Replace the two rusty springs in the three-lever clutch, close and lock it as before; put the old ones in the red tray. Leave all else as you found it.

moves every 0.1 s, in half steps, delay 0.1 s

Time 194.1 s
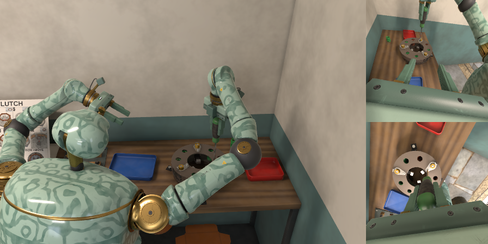C533 R534684513499600499569500428029e547657448 L449677524587542475473500404052e341694528

R499502498500386500500
R501502497500386500500
R501502497500386500500
R501502497500388500500
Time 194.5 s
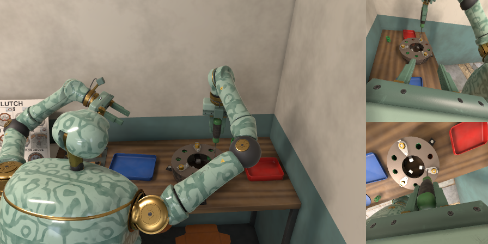C533 R534684513499600499599501512029e546653446 L449677524587542475473500404052e341694528

R501502497500388500500
R501502497500386500500
R502502499499386498500
R504502499501388497500
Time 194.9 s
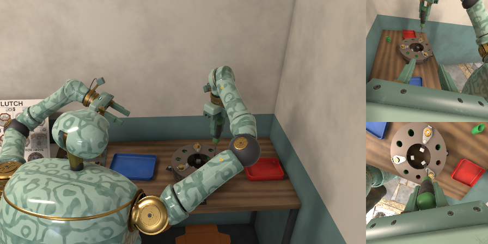C533 R534684512499600499568502574029e545652445 L449677524587542475473500404052e341694528

R504502499500388500500
R504502499500386500500
R503502501501386497500
R503500501502396499500
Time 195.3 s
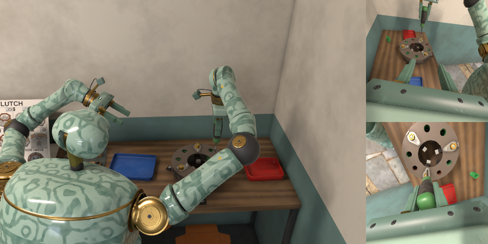C533 R534684512499600499493501600029e544649444 L449677524587542475473500404052e341694528

R503496501500444500500
R502490499500502500500
R499490496501556497500
R498494494501590497500
